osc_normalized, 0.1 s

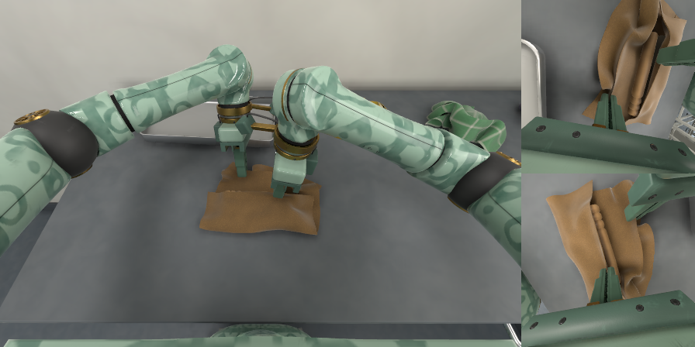R 400 -37 910, -9 12 -99, 99 -14 -11, 2. L 472 42 878, -41 -7 -91, -91 12 40, 2. Base. Head 0 55. Camera 156 0 1317, 57 0 -82, 0 -100 0

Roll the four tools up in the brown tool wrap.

[0.033, -0.005, -0.008, 0.029, 0.050, -0.004, 0.95, 0.000, 0.000, 0.000, 0.000, 0.000, 0.000, 0.94, 0.000, 0.000, 0.000, 0.000, 0.000]
